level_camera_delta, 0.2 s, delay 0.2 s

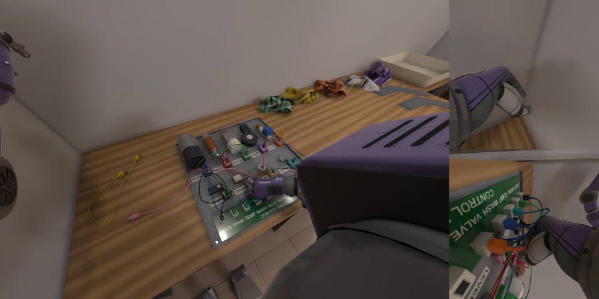R 95 506 275, -40 55 73, -89 -6 -44, 3, tips 14 34 124, 16 59 125, 7 44 66, -10 41 60. L -514 127 411, -16 74 66, 97 0 24, 13, tips 15 -27 125, 15 -66 125, 6 -43 74, -10 -40 66. Base. Head -28 50. Camera 1410, 0 76 64, 100 0 0

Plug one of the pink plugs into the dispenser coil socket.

R510497504500500500497t501505499i501495498m500500500r500500500 L500500500500500500501t500500500i500500500m500500500r500500500 B500500500
